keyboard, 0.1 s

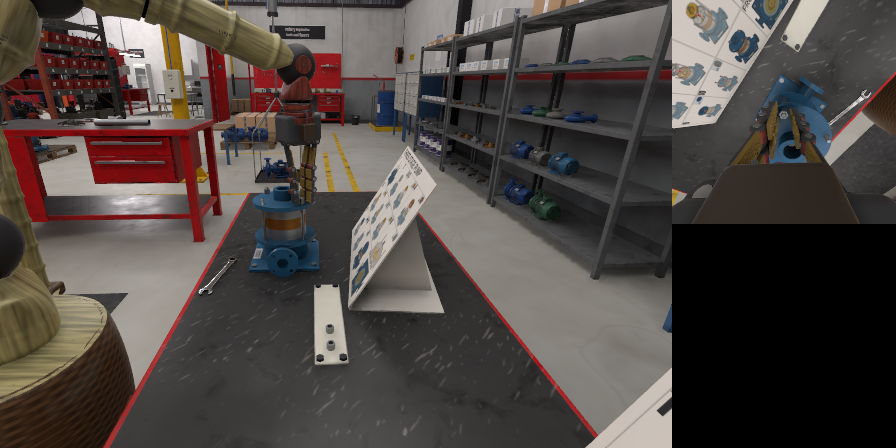R -80 248 838, 1 100 1, -79 2 -61, 20. Camera 435, 0 36 93, 100 -1 0

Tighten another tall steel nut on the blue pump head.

> r1 q12
